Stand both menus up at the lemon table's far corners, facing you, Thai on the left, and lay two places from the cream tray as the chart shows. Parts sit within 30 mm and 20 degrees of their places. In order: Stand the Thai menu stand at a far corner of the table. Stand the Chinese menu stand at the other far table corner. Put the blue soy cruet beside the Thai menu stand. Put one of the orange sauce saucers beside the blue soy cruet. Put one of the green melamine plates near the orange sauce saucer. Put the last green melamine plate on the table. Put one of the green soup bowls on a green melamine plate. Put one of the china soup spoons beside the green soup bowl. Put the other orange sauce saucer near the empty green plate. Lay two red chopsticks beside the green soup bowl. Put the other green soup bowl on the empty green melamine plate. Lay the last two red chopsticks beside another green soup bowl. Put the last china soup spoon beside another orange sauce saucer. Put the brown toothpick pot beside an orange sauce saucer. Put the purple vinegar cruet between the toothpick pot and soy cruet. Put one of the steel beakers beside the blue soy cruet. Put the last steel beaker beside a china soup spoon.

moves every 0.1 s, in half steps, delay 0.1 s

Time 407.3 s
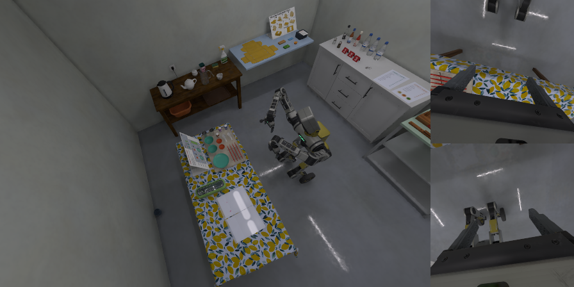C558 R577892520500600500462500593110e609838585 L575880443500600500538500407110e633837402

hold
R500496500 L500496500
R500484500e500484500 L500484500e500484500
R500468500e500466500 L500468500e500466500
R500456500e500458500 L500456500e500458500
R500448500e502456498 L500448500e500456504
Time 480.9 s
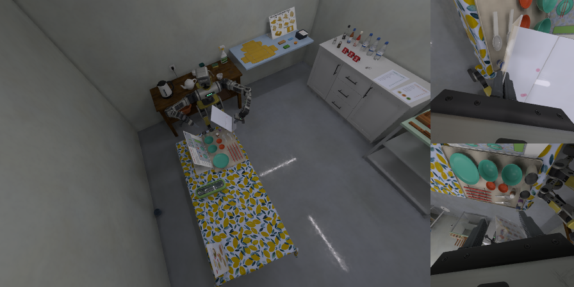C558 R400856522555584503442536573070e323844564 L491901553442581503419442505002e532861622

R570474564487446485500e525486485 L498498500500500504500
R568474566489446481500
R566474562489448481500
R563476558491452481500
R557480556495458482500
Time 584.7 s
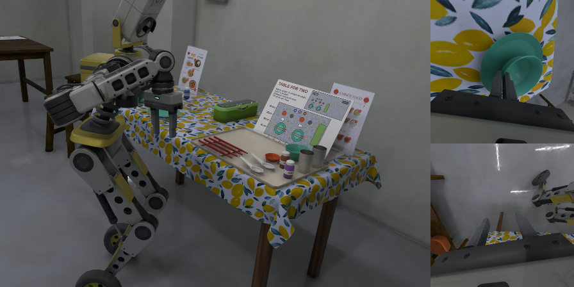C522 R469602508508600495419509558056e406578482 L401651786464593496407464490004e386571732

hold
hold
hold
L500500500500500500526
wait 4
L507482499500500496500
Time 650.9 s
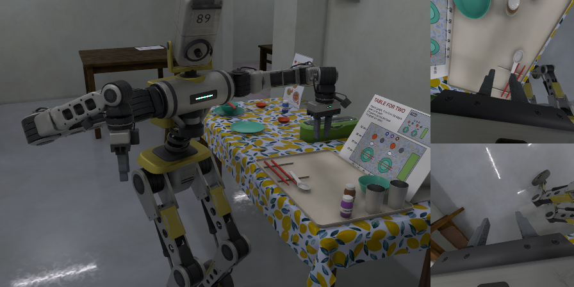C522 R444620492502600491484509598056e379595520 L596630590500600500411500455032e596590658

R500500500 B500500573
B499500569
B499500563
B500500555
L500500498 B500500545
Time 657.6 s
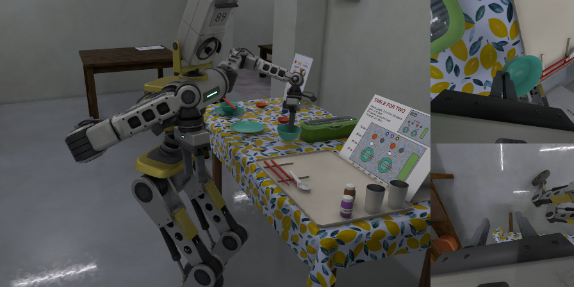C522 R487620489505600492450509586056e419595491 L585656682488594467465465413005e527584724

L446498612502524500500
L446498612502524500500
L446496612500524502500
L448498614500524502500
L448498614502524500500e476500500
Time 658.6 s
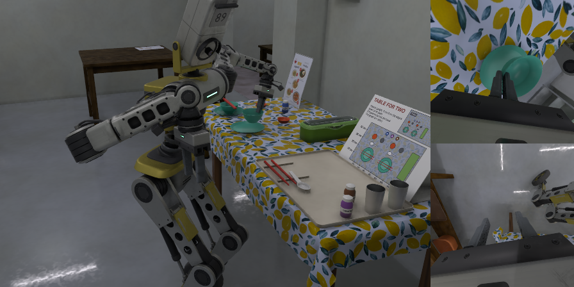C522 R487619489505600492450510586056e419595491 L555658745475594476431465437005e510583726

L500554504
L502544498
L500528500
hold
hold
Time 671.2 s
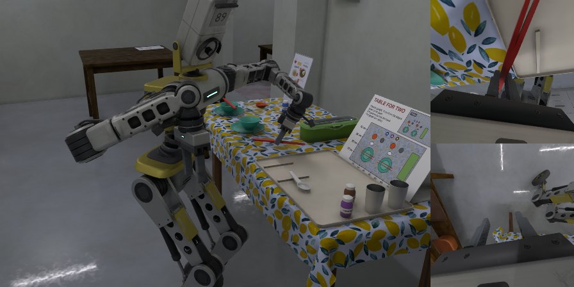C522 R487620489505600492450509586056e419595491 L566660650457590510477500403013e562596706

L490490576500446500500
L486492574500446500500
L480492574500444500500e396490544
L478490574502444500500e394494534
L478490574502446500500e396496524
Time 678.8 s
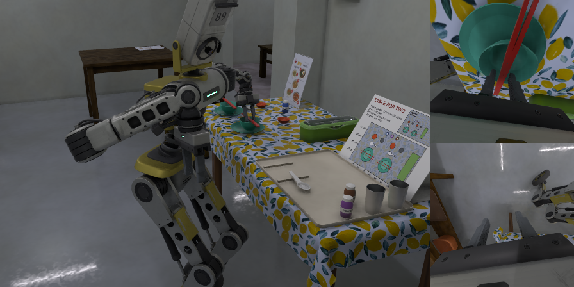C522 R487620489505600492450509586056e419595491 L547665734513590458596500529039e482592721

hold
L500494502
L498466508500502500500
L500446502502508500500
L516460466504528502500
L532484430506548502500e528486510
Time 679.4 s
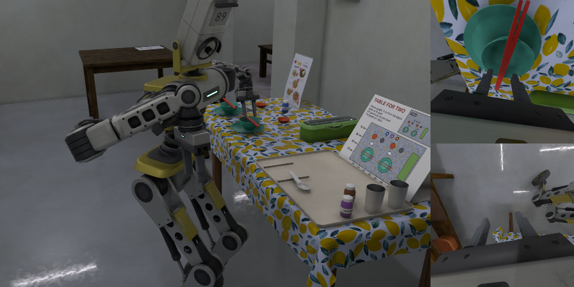C522 R487620489505600492450510586056e419595491 L547658735512590458596500527040e482588720

L540498414508556500500e534492512
L540500412508556500500e542492514
L540502414508556500500e554496516
L540504416508556498500e560500516
L540502416506556496500e566502514
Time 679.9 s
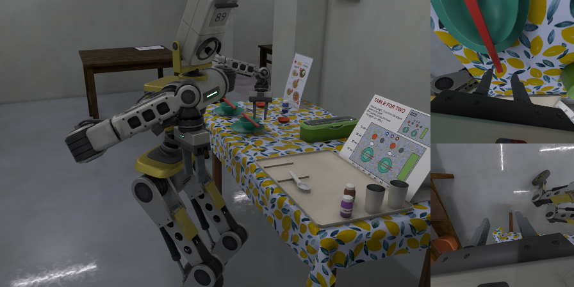C522 R487620489505600492450510586056e419596491 L557656712491593465597500476040e493585724

L542502416506556496500e580502510
L544502416506556496500e588508506
L544500414506556494500e588514502
L542500416506556494500e594516496
L540504416504554494500
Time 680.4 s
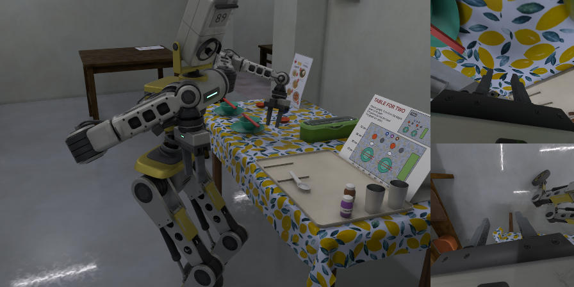C522 R487619489505600492450510586056e419596491 L569657686479596482566500425040e521588726

L538502414504554492500
L530502410502556492500
L520502408502556492500
L512502406502556492500
L506502404500556492500
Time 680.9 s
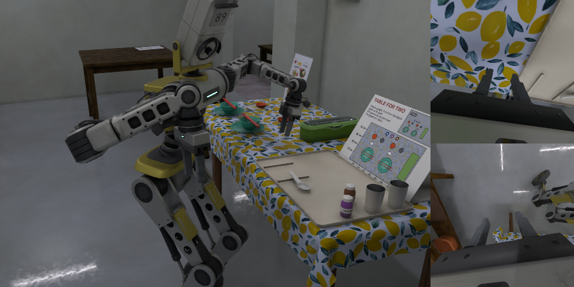C522 R487620489505600492450509586056e419596491 L577658664479598495524500403040e542591720

L500502402498556492500
L498502400498556492500
L498502400498556492500e580510428
L496502400496556492500
L498500398496554492500
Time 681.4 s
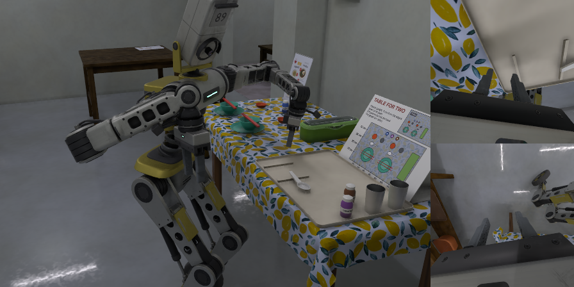C522 R487619489505600492450510586056e419595491 L577658634488599505464500407040e569597698

L498502398494554492500
L498502398494556494500
L496500400494554494500
L496500404492552494500
L496502414492546496500
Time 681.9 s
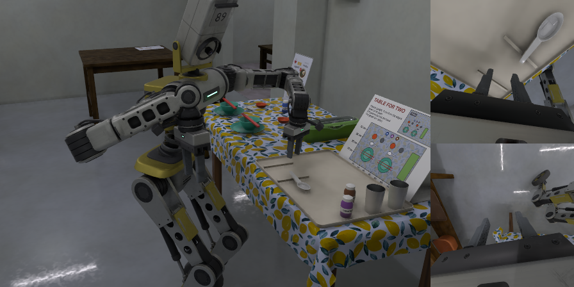C522 R487620489505600492450510586056e419595491 L577659608496600505425500434040e581599677

L498506428494540496500
L498514446496530498500
L498518462496520500500
L500512482
L500504496498502498500
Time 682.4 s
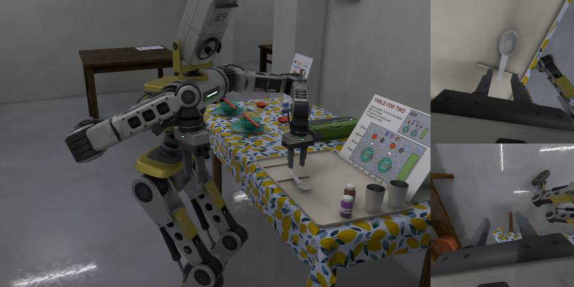C522 R487620489505600492450509586056e419595491 L576662590499600501407499464040e584602661

hold
hold
L502522500500502500500
L502544500e498514496
L502550502500504500500e498516498
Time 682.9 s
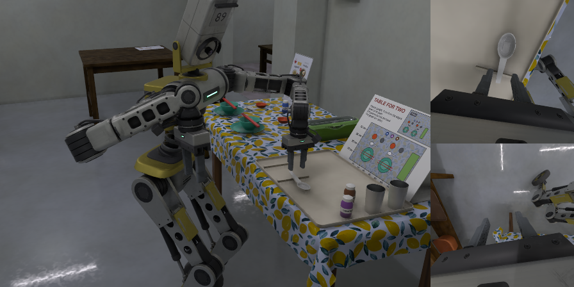C522 R487620489505600492450510586056e419595491 L576665589500600500406500465040e584604661

L502546500e498516498
L502538500
L500528500
L500516500
hold
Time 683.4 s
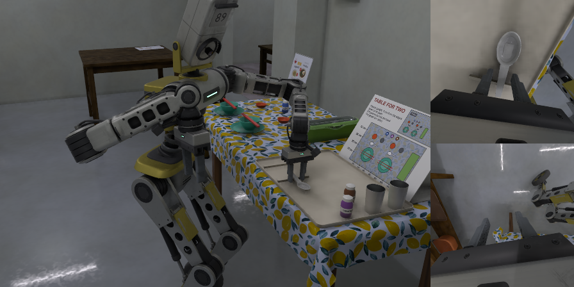C522 R487620489505600492450510586056e419596491 L576676589500600500406500466040e584608660

hold
hold
L500500500500500500460
hold
hold
hold
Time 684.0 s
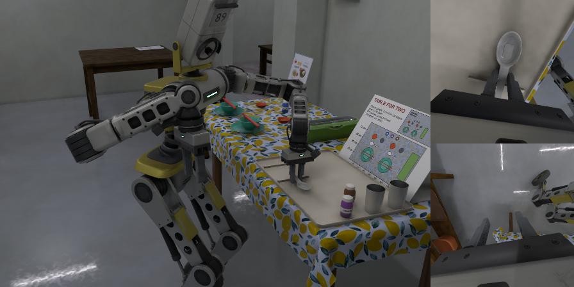C522 R487620489505600492450509586056e419596491 L576676590500600500406500466016e584608660

L500486500500502500500
L500460500
L504438512500494500500
L510426536500478500500
L516434562500462500500
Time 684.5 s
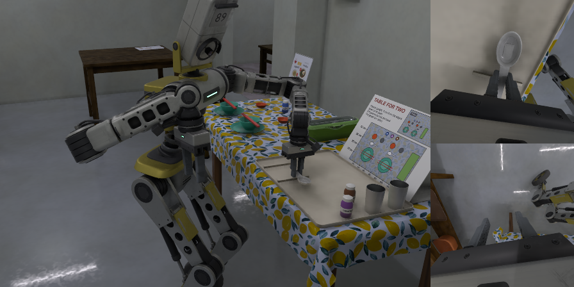C522 R487620489505600492450509586056e419596491 L576668591500600500406500465015e584604662

L522458582500452502500
L526478592502446502500
L526484594502444500500
L526486594500444500500
L526488594500442500500
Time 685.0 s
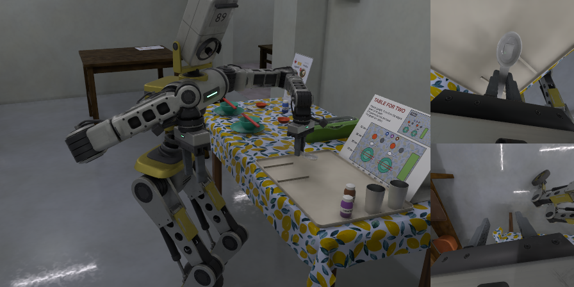C522 R487620489505600492450509586056e419596491 L583657613500600500431500427015e578598685

L524488594502442500500
L522486594502444500500
L520486596500444500500
L514486596500444500500
L506486596502444500500
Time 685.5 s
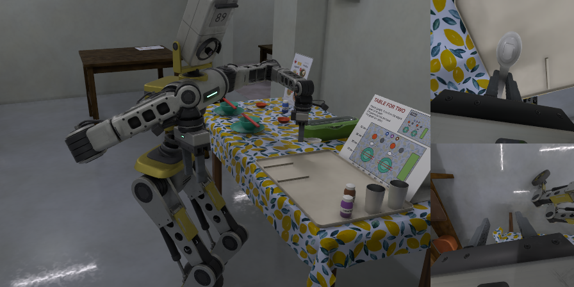C522 R487620489505600492450509586056e419596491 L589653639500600499480499402015e562595706

L500486596502444500500
L496486596500444500500
L492486598500444500500
L490486598502444500500e424494536
L488486598502442502500
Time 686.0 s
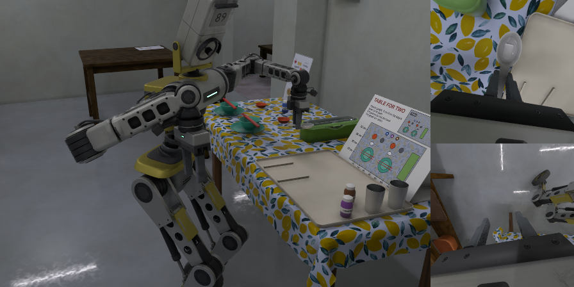C522 R487620489505600492450509586056e419596491 L589649666500600500534499406015e541591720

L488488598500442502500
L488488598500444500500
L488486596502444500500
L488486596502444500500e444496508
L490486598500444500500e454500504
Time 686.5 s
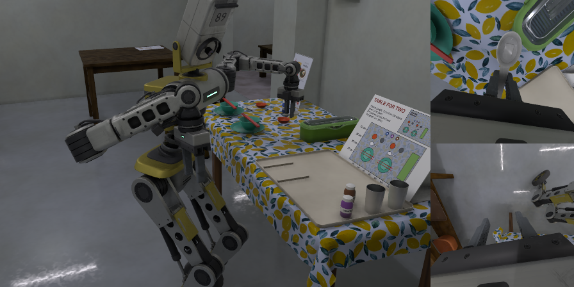C522 R487620489505600492450509586056e419595491 L586645696500600500582500443015e519589726

L488486598500444500500e462498502
L488486598502444500500e466502502
L488486598502444500500
L488494598502444500500
L488508598502444500500
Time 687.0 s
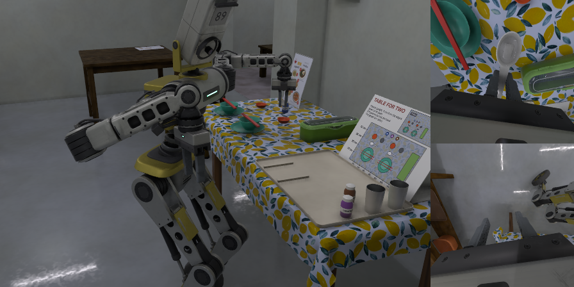C522 R487619489505600492450509586056e419595491 L583641721500600499599500489015e511589727

L490538584500450500500
L494578562500464500500e502512500
L498600536502480500500e510522502
L500600512502492500500e512522502
L500588500
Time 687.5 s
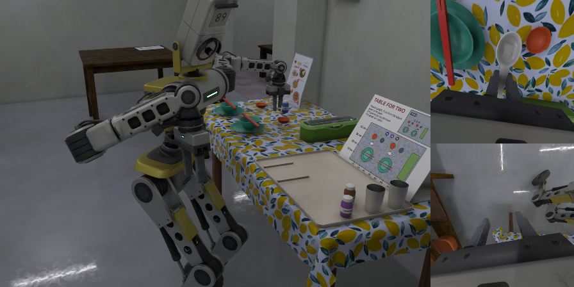C522 R487619489505600492450509586056e419595491 L580656741499600499596501528015e511591727

L500574498
L500558498
L500542500
L500526500
hold
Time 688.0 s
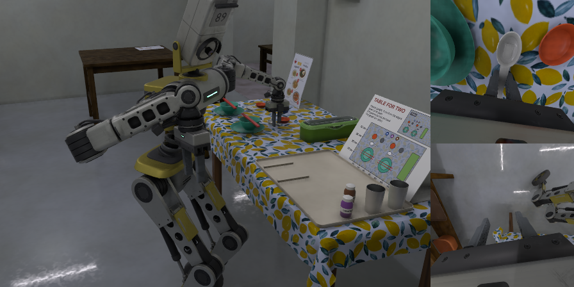C522 R487619489505600492450509586056e419596491 L580675741500600500596500529015e515594727

hold
hold
L500500500500500500540
L500500500500500500540
L500500500500500500540
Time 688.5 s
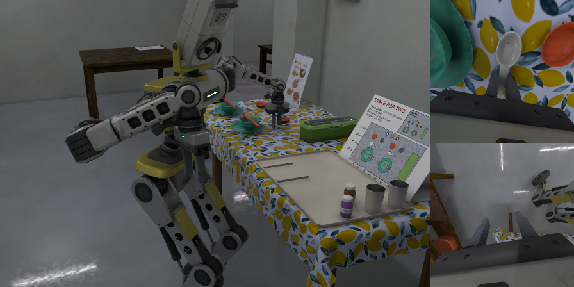C522 R487620489505600492450509586056e419596491 L580676741500600500596500529021e515594726

L500500500500500500511
hold
hold
L500480500
L500448500e484496502
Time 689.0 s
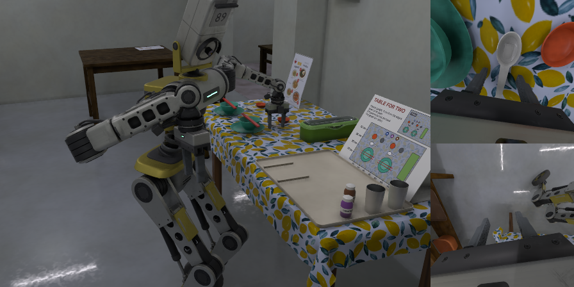C522 R487620489505600492450509586056e419596491 L580676741500600500596500529063e515594726

L498418498e474492502
Re502498500 L500396494500502500500e478484500
L504398470502512502500e488482500
L512418432506524502500
L518448404508536502500
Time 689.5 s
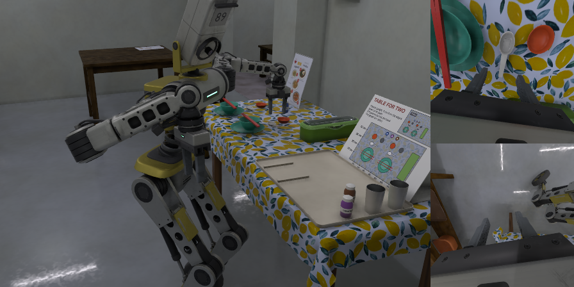C522 R487619489505600492450509586056e419595491 L581654738500600501597500525063e510591727

L520476388508542502500
L520490382510544500500e536500498
L520496380510544500500e544504498
L522496380508544500500e556502496
L522496380508544498500e570504490
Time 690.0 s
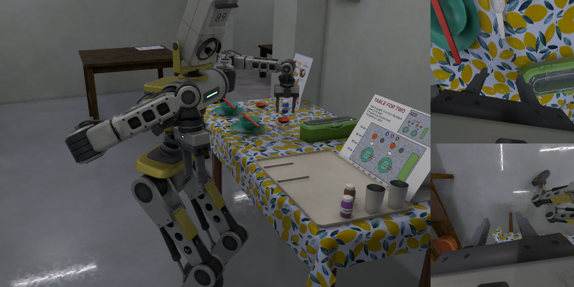C522 R487620489505600492450509586056e419596491 L586646708501599510599500487063e517589726

L522498380508544498500
L524498380508542496500
L524496382508542496500
L522496380508544496500
L522498380506544494500
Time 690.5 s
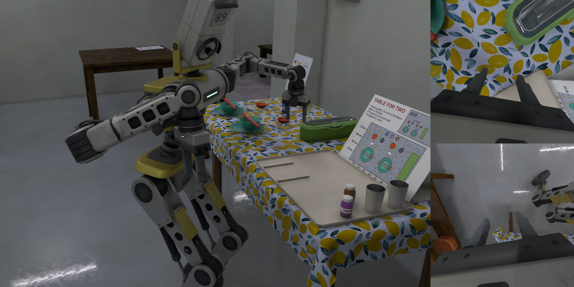C522 R487620489505600492450510586056e419596491 L592645675510598517585500448063e540591721

L524496380506544494500
L524496378506544494500e596512426
L524496378506544492500e586508420
L526494378504544490500e576506414
L524496378504542490500e568504406
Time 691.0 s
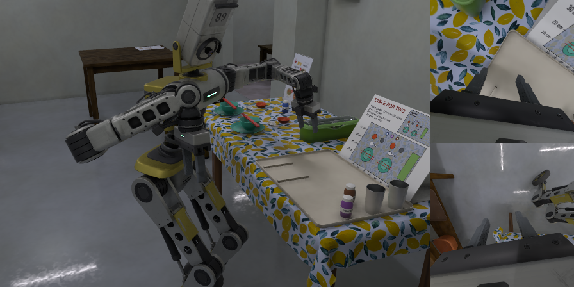C522 R487619489505600492450510586056e419596491 L598644641523596516556501417063e567595701

L524496378502542490500
L524496376502544492500
L524496376502544492500
L522496376500544490500
L522496376498544488500
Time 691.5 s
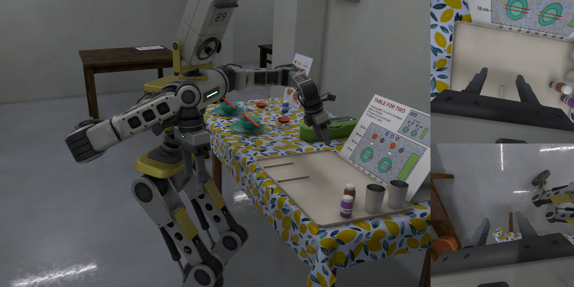C522 R487620489505600492450510586056e419596491 L605643606536593507517501402063e582596674

L524494374498544490500
L524494376498544490500
L522496378498544490500
L520496386496540490500e498494426
L518498400496534492500
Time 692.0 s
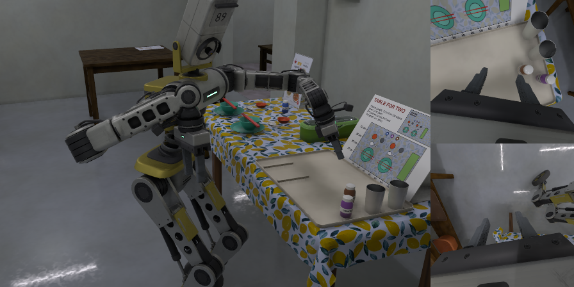C522 R487620489505600492450510586056e419596491 L611642572544589490475501403063e585596649

L516504422496528494500
L512514444496520496500
L508516466496512496500
L504508488498506498500
hold
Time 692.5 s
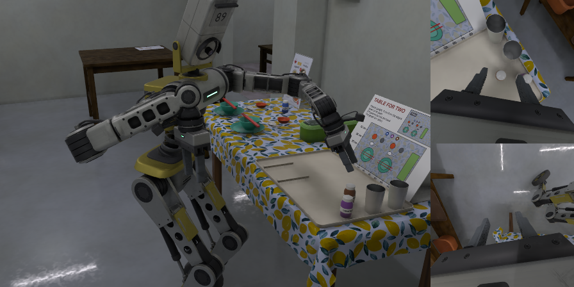C522 R487620489505600492450510586056e419596491 L614644552545587477454501411063e584597636

L502500502
hold
L500500500
L500500500
R500510500e500510500 L500510500e500508500
R500528500e500526500 L500528500e500526500
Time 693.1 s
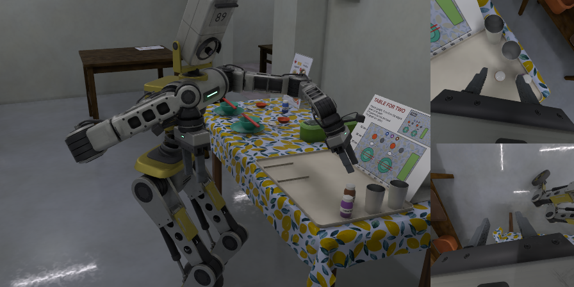C522 R487620489505600492450509586056e419596491 L614644552544586477453500412063e584597636

R500540500e498538500 L500540500e500538500
R500544500e500542500 L500544500e500542500
R500538500e502542498 L500538500e500540500
R500524500e504530498 L500526500e500528500
Re498510500 L500508500
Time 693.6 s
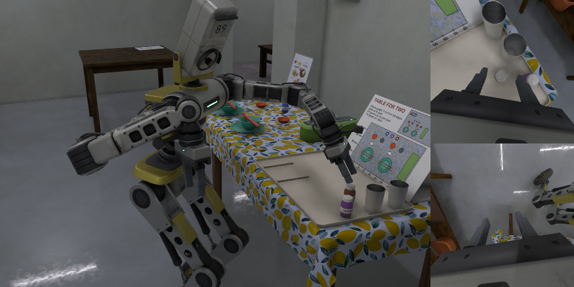C522 R487630489505600492450509586056e419607491 L614655552544586477453500412063e584608636

hold
hold
hold
hold
L498524500
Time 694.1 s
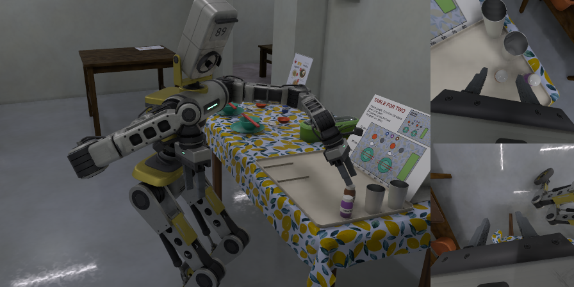C522 R487631489505600492450510586056e419606491 L614655551544586477453500412063e584607636

L496550500
L498560500
L500554498
L506542498500498502500
L508530496
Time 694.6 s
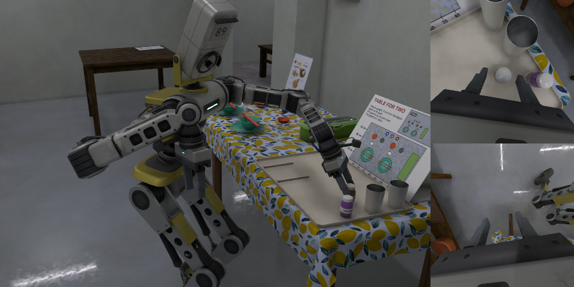C522 R487631489505600492450509586056e419606491 L614667551544587477453500412063e583613636

L506516496
hold
hold
hold
L500500500500500498460
L500500500500500498460
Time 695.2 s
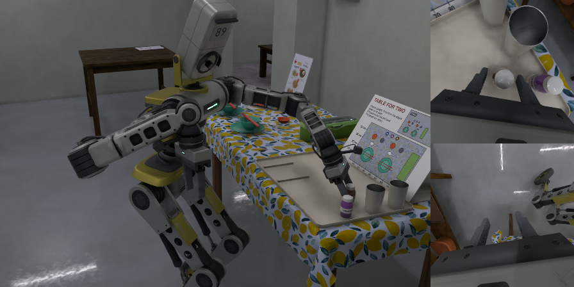C522 R487631489505600492450509586056e419606491 L615671551544587477453500411063e583615635

L500500500500500500460
L500500500500500502490
L500486500498500500490
L500460500498502498490
L502436516500500498500
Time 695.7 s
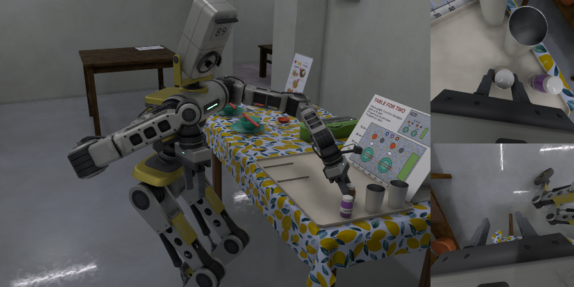C522 R487631489505600492450509586056e419606491 L615670551544587477453500412037e583615635

L500428546500494500500
L502438578500490500500
L504460604500486500500
L502478620500484502500
L502486626500482502500
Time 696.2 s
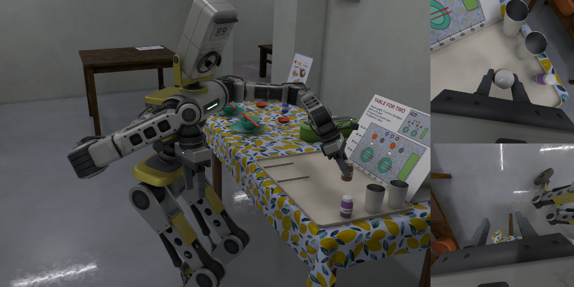C522 R487631489505600492450509586056e419606491 L615654566547586479459500409037e585608650

L504488626502482502500
L504490626502482500500
L502490626500482500500e466488606
L502490626500482502500
L502490626502482502500
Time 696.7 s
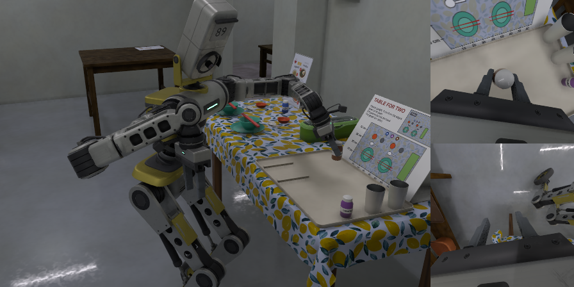C522 R487631489505600492450509586056e419607491 L616650605549586487476499403037e578605686

L502490626502482500500
L502490626500482500500
L502490626500484500500
L502488626502484500500
L502488624502482502500
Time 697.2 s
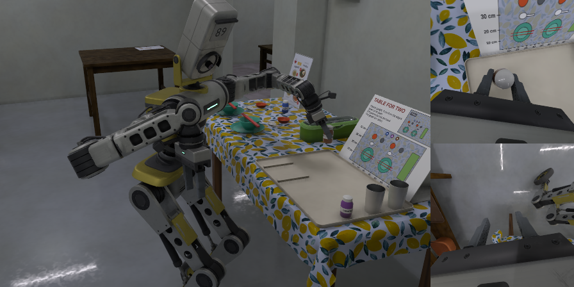C522 R487631489505600492450509586056e419607491 L617647636551586495491499400037e563604706

L502488624500482500500
L502488624500482500500
L502488624500482500500e422498540
L502488624500484500500e428502532
L502488624500484500500e434504524
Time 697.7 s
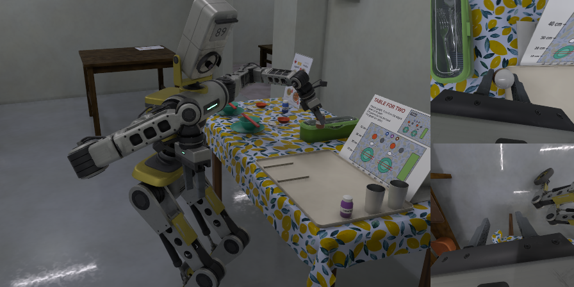C522 R487631489505600492450509586056e419607491 L618644671550586503508499400037e540602721

L502488624500482500500
L500488624502482500500
L500488624502484500500
L502488624500484500500e470504506
L502488624500482500500e480506504
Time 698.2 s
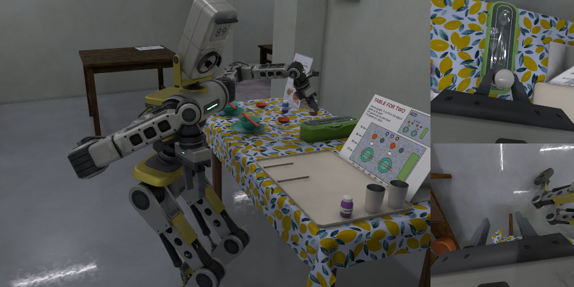C522 R487631489505600492450509586056e419607491 L618640709549587512525499403037e523603726

L502488624502482500500e488502500
L500486624502482500500e496500500
L500486624500482500500e506502502
L502488624500482500500
L502496622502482500500
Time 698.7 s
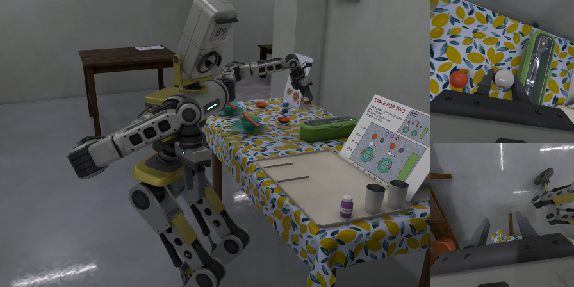C522 R487631489505600492450509586056e419606491 L618637740546587519539499408037e523603726

L502510620502484498500
L504540604502486498500
L504578574502490500500
Re500498500 L504596542502494500500e520514494
L500600516e510516496
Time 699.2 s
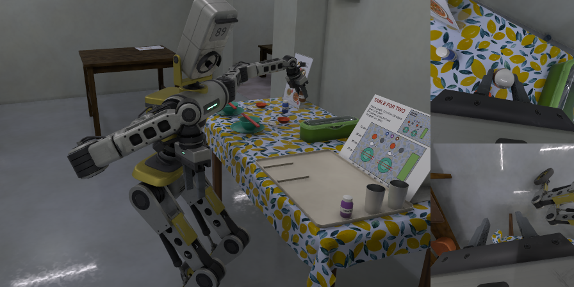C522 R487631489505600492450509586056e419607491 L619646770543587525551499414037e531603724

L502590500e506512496
L502576498
L500558498
L500542498
L500526498
